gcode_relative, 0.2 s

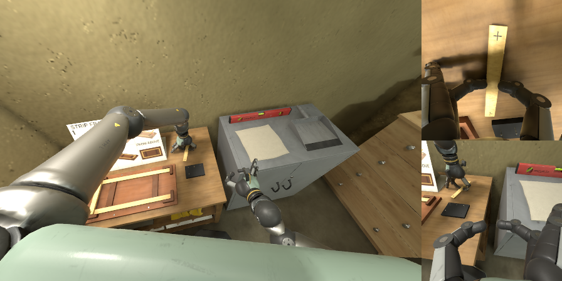R 424 -83 174, 81 34 -47, 43 -90 10, 16, tips 0 -18 129, 23 102 129, 0 16 131, -23 102 129. L 635 205 4, 0 1 -100, 2 -100 -1, 16, tips 0 19 128, 23 -94 137, 0 -15 130, -23 -93 137. Base. Head 5 52. Camera 129 6 766, 62 5 -79, 8 -100 0

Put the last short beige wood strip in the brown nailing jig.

T1 G91 G1 X0.0 Y0.0 Z0.0 A0.0 B0.0 C0.0 S16.4
T2 G91 G1 X-5.2 Y-3.4 Z20.7 A0.1 B0.1 C0.2 S1.2
T2 M100 (ring) 0.0 2.8 1.8
